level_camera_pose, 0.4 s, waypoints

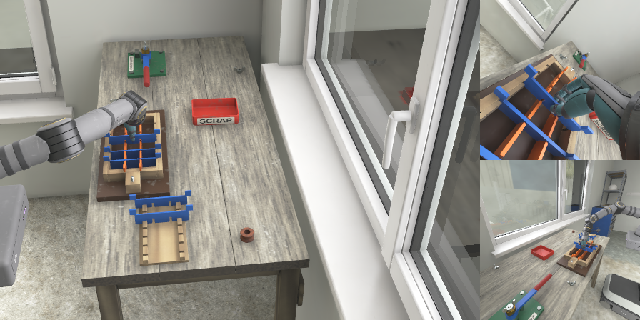R -309 1084 1560, -1 100 7, -16 -7 98, 0, tips 13 32 105, 20 46 105, 6 45 106. Base. Camera 1151, 1 60 80, 100 -1 0
R423771640499600507484493598000t500500500i500500500m500500500 B500500500

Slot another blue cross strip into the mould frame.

R423773640499600507484493598000t502514494i499494497m499492496 B500499500
